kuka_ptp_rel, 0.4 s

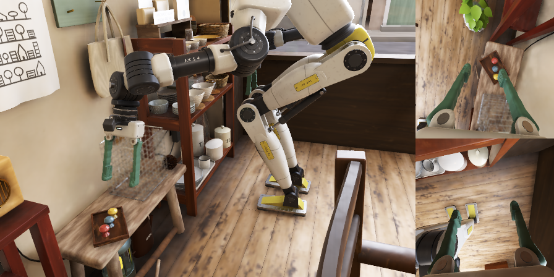R joints 2 10 -16 123 17 -86 2, 249 -260 465, 0 0 -100, 0 -100 0, 124. L joints 26 37 37 78 -61 -63 -59, 362 769 499, 5 30 -95, 100 3 6, 70. Torso joints 252. Camera -148 1371 951, 34 -84 -42, -93 -36 -4

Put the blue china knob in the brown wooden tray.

END
